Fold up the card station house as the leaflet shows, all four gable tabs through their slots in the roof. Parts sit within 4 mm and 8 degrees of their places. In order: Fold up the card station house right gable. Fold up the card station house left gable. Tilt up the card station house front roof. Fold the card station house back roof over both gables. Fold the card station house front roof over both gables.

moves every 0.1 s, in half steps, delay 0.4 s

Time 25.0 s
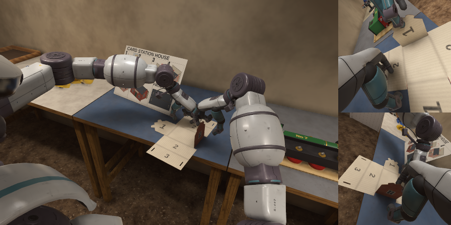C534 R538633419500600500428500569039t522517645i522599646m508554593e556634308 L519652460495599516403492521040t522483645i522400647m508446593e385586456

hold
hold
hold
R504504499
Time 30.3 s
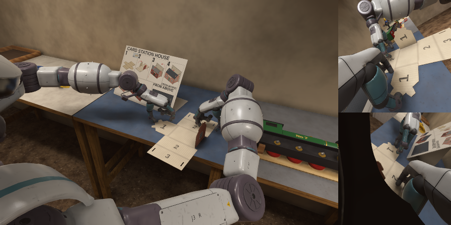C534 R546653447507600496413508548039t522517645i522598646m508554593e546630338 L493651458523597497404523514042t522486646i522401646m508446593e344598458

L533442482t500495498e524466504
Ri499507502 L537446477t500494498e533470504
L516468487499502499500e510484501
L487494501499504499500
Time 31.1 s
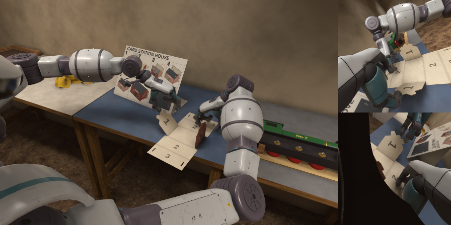C534 R546653447507600496413508548040t522517645i522600646m508554593e546630338 L498632454523597497404523515037t522481644i522401646m508446593e349589459

L482558510499526504500e508534497
L486542508500520503500
L494522506
Ri499506502
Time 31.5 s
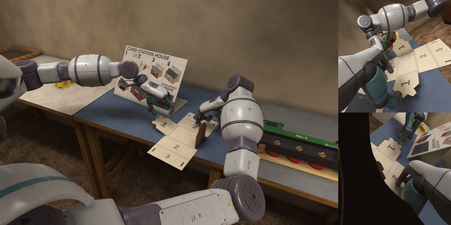C534 R546653447507600496413508548039t522517645i522599646m508554593e547630337 L492641456521597494407522530039t522482645i522401646m508446593e346596458

hold
hold
hold
hold
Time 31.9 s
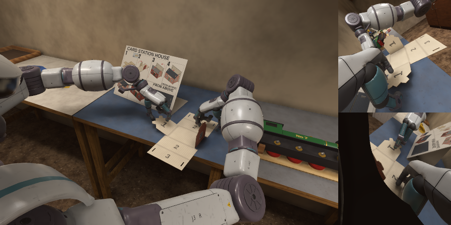C534 R546653447507600496413508548039t522517645i522599646m508554593e547630337 L489648457519598491411521540039t522483645i522401646m508446593e347602457

L518512490
L533518482
L527516484
L513502493500502500500
L513476487500516500500
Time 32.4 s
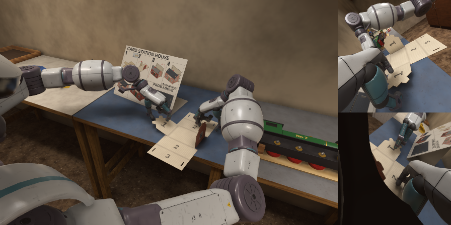C534 R546653447507600496413508548039t522517645i522599646m508554593e546630337 L490648457519598492411521540039t522483645i522401646m508446593e347602457

L524452476500530500500e548486503
L533444467500536500500e562482503
Ri499508501 L534448466500538500500e569484501
L533460462499538501500
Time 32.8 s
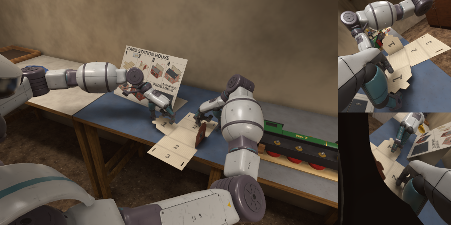C534 R546653447507600496413508548039t522517645i522599647m508554593e547630337 L494650454519598491411521542039t522483645i522401646m508446593e351603458

L534466460499538501500
L537474458499536501500
L538480456500536500500
L538488456501538501500e582490486
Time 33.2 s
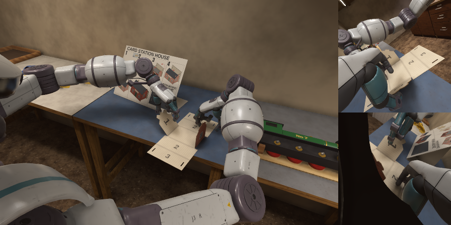C534 R546653447507600496413508548039t522517645i522599646m508554593e546630337 L500638447516598487426521564040t522483645i522401646m508446593e363600458

L537496458501538501500e585488483
L537506458499538501500e582498477
L535514459499536501500t499500500e582504475
L528524460499536501500e575508473
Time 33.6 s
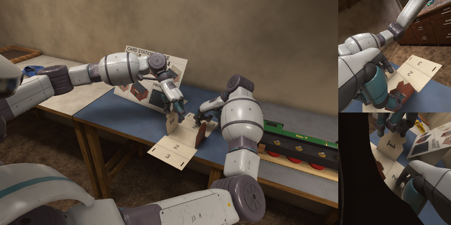C534 R546653447507600496413508548040t522517645i522600646m508554593e547630337 L507633437512598483445521581040t522483645i522401646m508446593e379600456

L520532463501536501500e566510473
L508540466501536501500t500499500e555514476
Ri499506502 L501542470500534500500e547518479
L503542477499524501500e531514483
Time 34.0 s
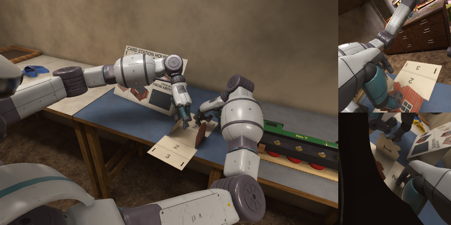C534 R546653447507600496413508548040t522517645i522600646m508554593e547630337 L514634428507598480470521593040t522484645i522401646m508446593e396599452

L508538486500512500500e524514487
L508532492501504501500e514512492
L508524494
L507516499
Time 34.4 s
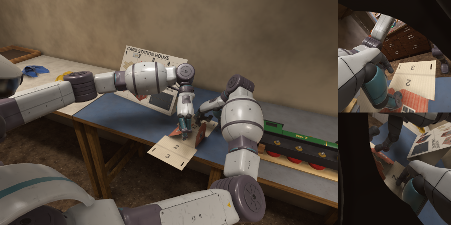C534 R546653447507600496413508548040t522517645i522599646m508554593e547630337 L515642421502598479494521598039t522483645i522401646m508446593e408602447

L504510501t501500500
L503506503
Lt501501500
hold
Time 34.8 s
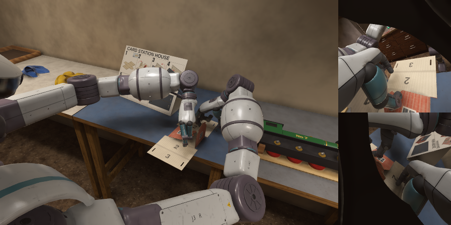C534 R546653447507600496413508548039t522517645i522599647m508554593e546630337 L517648418501598480497520598039t522483645i522401646m508446593e412605445

Lt500501500
hold
L500504503
Ri499507501
L501504501
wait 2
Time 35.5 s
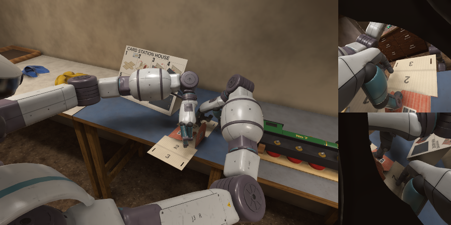C534 R546653447507600496413508548039t522517645i522599647m508554593e547630337 L517648419501598480497520598040t522483645i522401646m508446593e412605444

hold
hold
hold
Lt499500500
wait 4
Lt500500501
hold
hold
hold
Lt499500500
hold
L501500504
L494470517497490500500
L489436531497480500500e460470523
L484430544500470500500
L486448542500464500500t501500500
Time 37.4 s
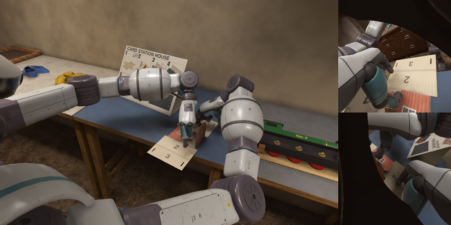C534 R546653447507600496413508548039t522517645i522599646m508554593e547630337 L517648419501598480497520598039t522483645i522401646m508446593e412605445

L487470538501462501500
L490480533503462503500
L492490525504462504500e443482520
L493496521506462506500e448476518
